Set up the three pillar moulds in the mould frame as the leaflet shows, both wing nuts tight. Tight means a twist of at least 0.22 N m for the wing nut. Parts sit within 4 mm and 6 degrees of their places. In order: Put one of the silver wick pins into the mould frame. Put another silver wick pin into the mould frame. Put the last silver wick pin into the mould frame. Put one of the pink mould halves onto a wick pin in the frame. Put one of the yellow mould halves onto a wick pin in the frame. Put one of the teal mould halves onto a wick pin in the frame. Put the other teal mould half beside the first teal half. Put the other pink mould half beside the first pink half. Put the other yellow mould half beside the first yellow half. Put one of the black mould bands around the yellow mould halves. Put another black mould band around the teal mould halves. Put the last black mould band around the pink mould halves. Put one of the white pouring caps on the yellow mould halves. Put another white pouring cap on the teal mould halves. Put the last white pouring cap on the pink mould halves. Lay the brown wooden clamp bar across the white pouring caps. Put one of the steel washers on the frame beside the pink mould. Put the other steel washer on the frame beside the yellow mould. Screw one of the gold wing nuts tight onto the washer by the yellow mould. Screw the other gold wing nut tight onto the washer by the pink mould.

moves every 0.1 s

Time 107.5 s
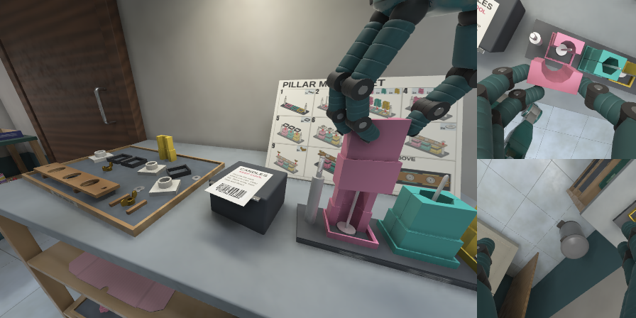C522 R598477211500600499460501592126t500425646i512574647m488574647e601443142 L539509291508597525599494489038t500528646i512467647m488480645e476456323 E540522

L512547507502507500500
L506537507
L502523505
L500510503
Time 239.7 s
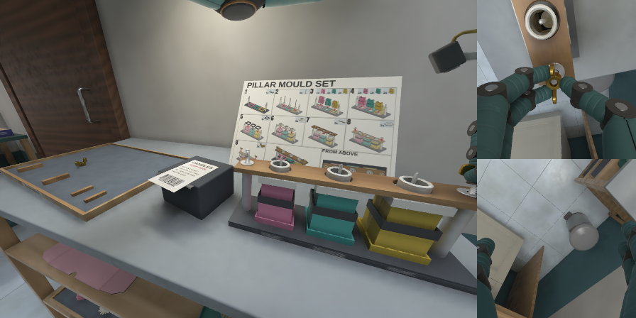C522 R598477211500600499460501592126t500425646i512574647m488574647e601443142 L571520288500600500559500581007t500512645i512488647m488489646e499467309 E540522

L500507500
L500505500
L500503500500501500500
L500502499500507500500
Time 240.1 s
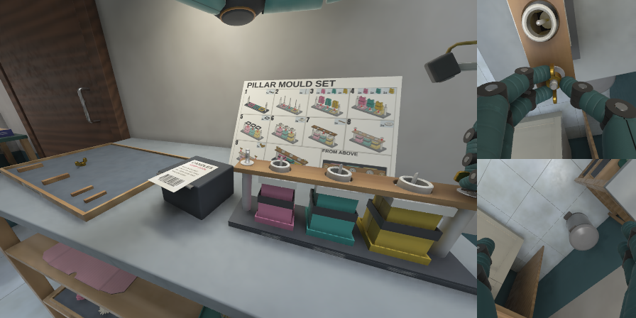C522 R598477211500600499460501592126t500425646i512574647m488574647e601443142 L571521288500600500560500580007t500512645i512488647m488490646e499468309 E540522

L500501499500513500500
L500500499500516500500
L500500499500516500500
L500501499500516500500
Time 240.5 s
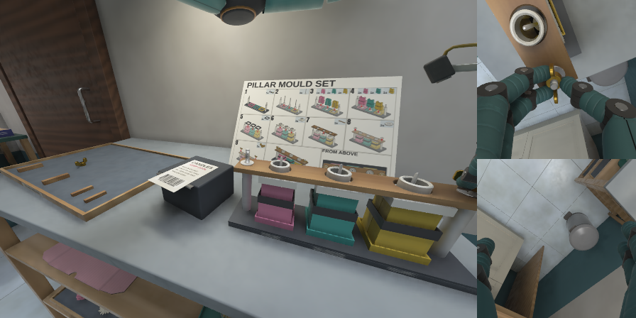C522 R598477211500600499460501592126t500425646i512574647m488574647e601443142 L571522288500600500577500564006t500512645i512488647m488490646e499468309 E540522

L500500499500516500500
L500500499500516500500
L500501499500516500500
L500500499500516499500
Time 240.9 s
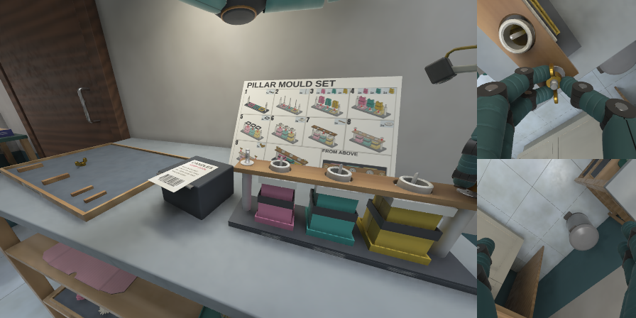C522 R598477211500600499460501592126t500425646i512574647m488574647e601443142 L571522288500600500590500543006t500512645i512488647m488490646e499468309 E540522

L500500500500514499500
L500500500500509500500t500491496m500502499
hold
hold
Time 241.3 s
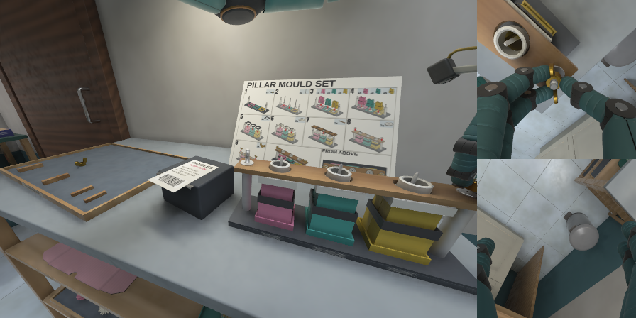C522 R598477211500600499460501592126t500425646i512574647m488574647e601443142 L571522288500600500595500533007t500512645i512487647m488490646e499468309 E540522

Lt500493497i500506497m500502499
Lt500498499i500502499m500501500
Lt500501500i500499500m500499500
L500499500t500502500i500498500m500498500
L500498500t500503500i500497500m500496500
L500497498500499500500t500504500i500496500m500495500
L497498490500495500500t500512500i500488500m500487500
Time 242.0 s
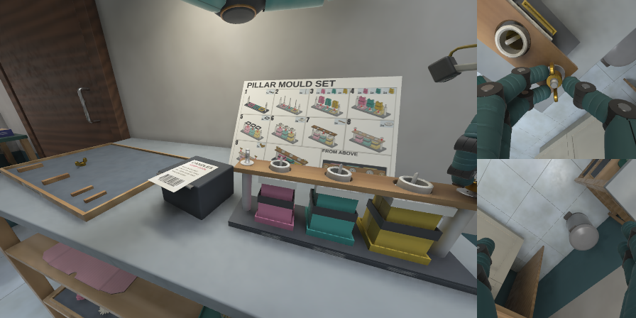C522 R598477211500600499460501592126t500425646i512574647m488574647e601443142 L571521288500600500594500533014t500516645i512484647m488486646e499467309 E540522

L494499481500490500500m500488500
L491500480500487500500t500509500i500492500
L489500483500486500500
L486500489499486500500
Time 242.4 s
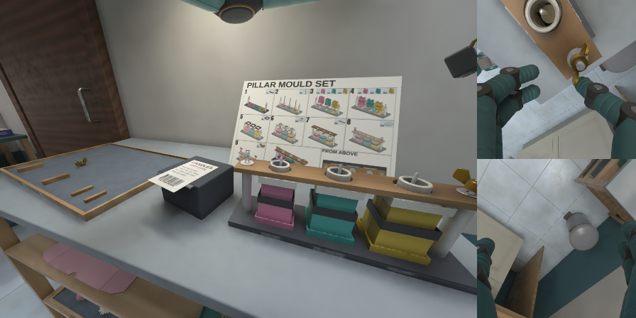C522 R598477211500600499460501592126t500425646i512574647m488574647e601443142 L567521280500600501587499550037t500529646i512474647m488475646e498467310 E540522

L484500495499486500500
L484500502500486501500
L487500508500486501500t500497499
L493501514500486501500t500496499
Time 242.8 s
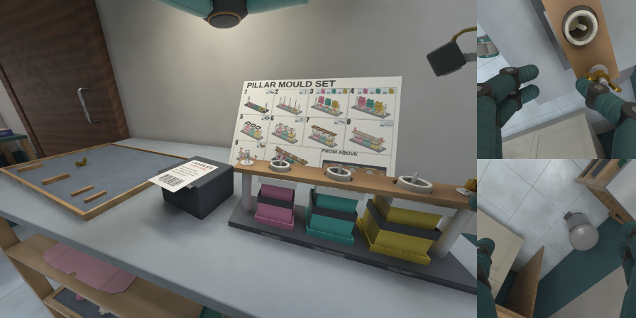C522 R598477211500600499460501592126t500425646i512574647m488574647e601443142 L561521280500600500574500567037t500528646i512474647m488474646e494468314 E540522

L499501518500487500500
L506501518500491500500
L512501517t500502501
L516501511500499500500
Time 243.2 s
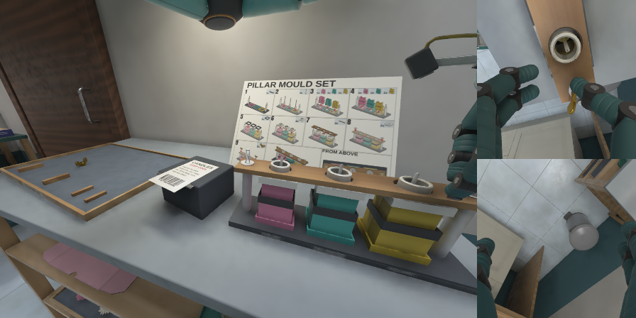C522 R598477211500600499460501592126t500425646i512574647m488574647e601443142 L563521287500600500565500576032t500523644i512474647m488474646e493468314 E540522

L518501504t500505501
L518500495t500505501
L516500489t500505501
L511500484500500500500
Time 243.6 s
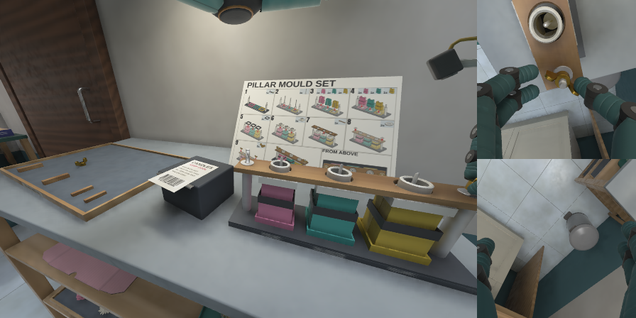C522 R598477211500600499460501592126t500425646i512574647m488574647e601443142 L570521286500600500564500576037t500528646i512474647m488474646e499467309 E540522

L505500482
L497500482
L490500484500499500500t500498500
L485500489t500497499
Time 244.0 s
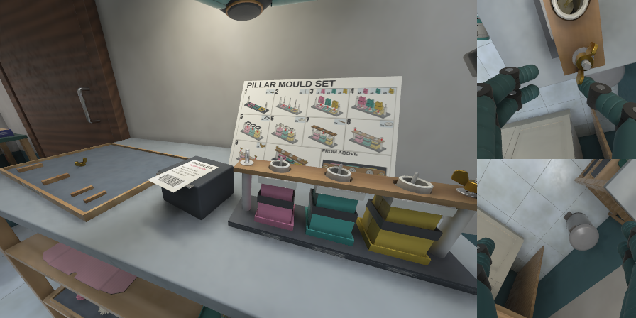C522 R598477211500600499460501592126t500425646i512574647m488574647e601443142 L569521279500600500564500577040t500531646i512474647m488474646e500467308 E540522

L482501495t500496499
L482501502t500495499
L484500509500499500500t500494499
L489500515
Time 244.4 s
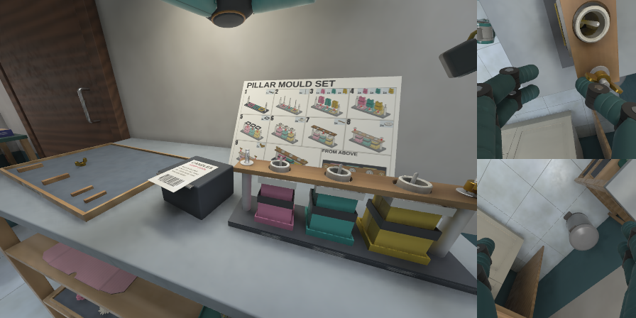C522 R598477211500600499460501592126t500425646i512574647m488574647e601443142 L562521279500600500564500577036t500527645i512474647m488474646e495468313 E540522

L494500519
L501501519
L508501518
L514501513500499500500t500503501
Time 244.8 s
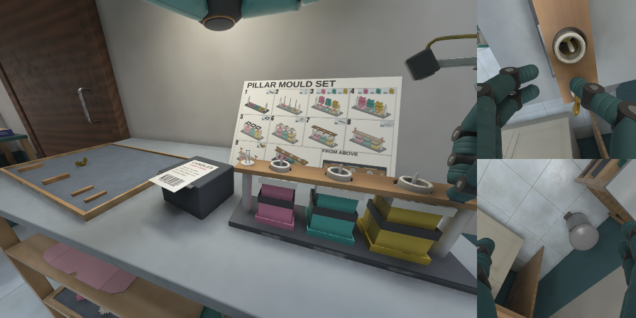C522 R598477211500600499460501592126t500425646i512574647m488574647e601443142 L562521286500600500563500577031t500522644i512474647m488474646e493468314 E540522

L518501507t500505501
L519500499
L517500493t500505501
L510500493t500504501
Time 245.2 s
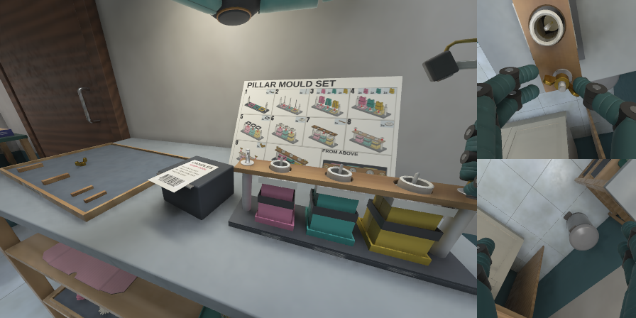C522 R598477211500600499460501592126t500425646i512574647m488574647e601443142 L569521287500600500562500578036t500527645i512474647m488474646e498467310 E540522

L504500497t500503501
hold
hold
L502500492500499500500t500499500
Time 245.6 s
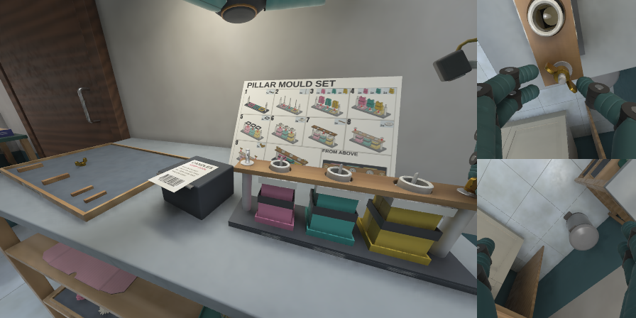C522 R598477211500600499460501592126t500425646i512574647m488574647e601443142 L570521286500600500563500578039t500530646i512474647m488474646e499467309 E540522

L503500484
L500500481t500498499
L494501482t500497499
L487501487
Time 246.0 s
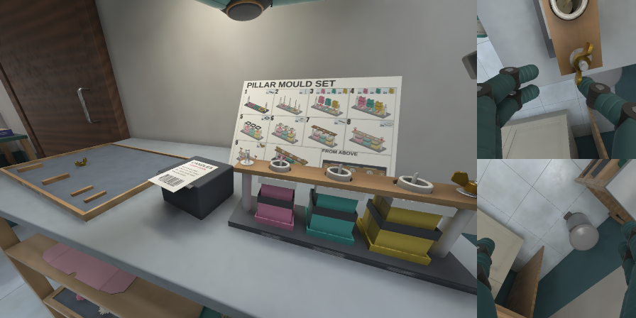C522 R598477211500600499460501592126t500425646i512574647m488574647e601443142 L570521279500600500562500579039t500530646i512474647m488474646e501467307 E540522

L483500493500499500500t500496499
L482500500t500495499
L483500506
L486500512t500495499
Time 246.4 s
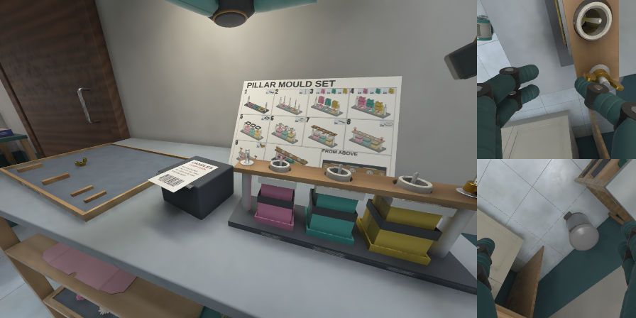C522 R598477211500600499460501592126t500425646i512574647m488574647e601443142 L563521278501600501561499579036t500527645i512474647m488474646e496468312 E540522

L491500517
L499501520500499501500
L506501519t500502500
L512501515500499500500t500504501
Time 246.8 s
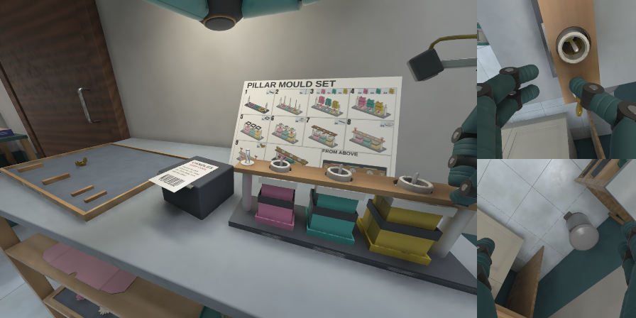C522 R598477211500600499460501592126t500425646i512574647m488574647e601443142 L562522286500600500561500579031t500522644i512474647m488474646e493468314 E540522

L516501510t500505501
L518501502t500506501
L518500494t500506501
L515500488500499500500t500505501
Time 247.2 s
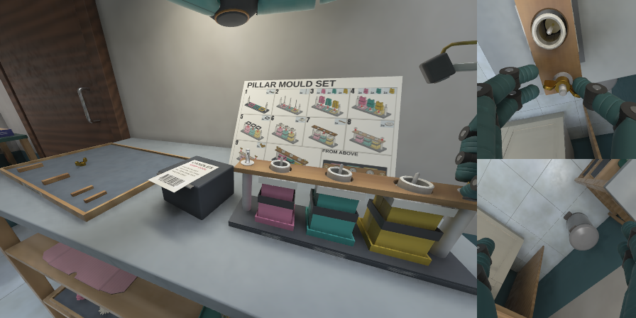C522 R598477211500600499460501592126t500425646i512574647m488574647e601443142 L569522287500600500560500580036t500527645i512474647m488474646e498468310 E540522

L510500484
L503500482t500501501
L496500481
L490500484t500498500
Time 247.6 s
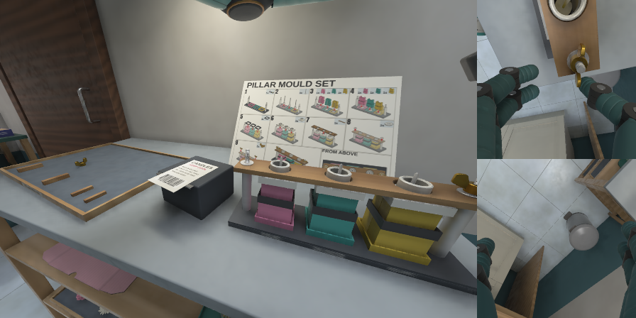C522 R598477211500600499460501592126t500425646i512574647m488574647e601443142 L570522280500600500560500580041t500532646i512474647m488474646e501467307 E540522

L485500490t500496499
L482500497500499500500t500495499
L482501503t500494499
L484500510t500494499
